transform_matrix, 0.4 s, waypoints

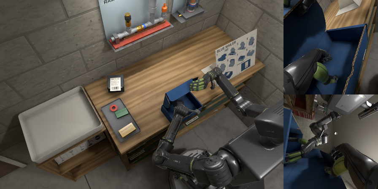R 493 -77 976, 45 88 -17, -73 47 49, 36, tips 15 21 125, 21 73 126, 4 72 125, -13 72 122, -27 75 109. L 453 13 797, 0 -1 -100, -79 61 -1, 60, tips 15 -10 124, 21 -84 125, 4 -87 125, -13 -86 122, -27 -88 109. Base. Camera 98 551 1990, 43 -28 -86, -53 -85 0
right matrix: -0.509 -0.734 0.450 0.493 0.097 0.470 0.877 -0.077 -0.855 0.490 -0.168 0.976; gripper: 0.036; thumb: 0.015 0.021 0.125; index: 0.021 0.073 0.126; middle: 0.004 0.072 0.125; ring: -0.013 0.072 0.122; little: -0.027 0.075 0.109
left matrix: -0.614 -0.790 0.004 0.453 -0.790 0.613 -0.007 0.013 0.003 -0.007 -1.000 0.797; gripper: 0.060; thumb: 0.015 -0.010 0.124; index: 0.021 -0.084 0.125; middle: 0.004 -0.087 0.125; ring: -0.013 -0.086 0.122; little: -0.027 -0.088 0.109
base: 0.000 0.000 0.000

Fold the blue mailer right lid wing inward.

right matrix: -0.524 -0.725 0.447 0.493 0.090 0.474 0.876 -0.077 -0.847 0.499 -0.183 0.972; thumb: 0.013 0.019 0.125; index: 0.021 0.069 0.125
left matrix: -0.612 -0.791 0.002 0.449 -0.791 0.612 -0.004 0.017 0.002 -0.004 -1.000 0.777; gripper: 0.062; thumb: 0.015 -0.008 0.125; index: 0.021 -0.085 0.125; middle: 0.004 -0.085 0.125; ring: -0.013 -0.087 0.121
base: 0.000 0.000 0.001
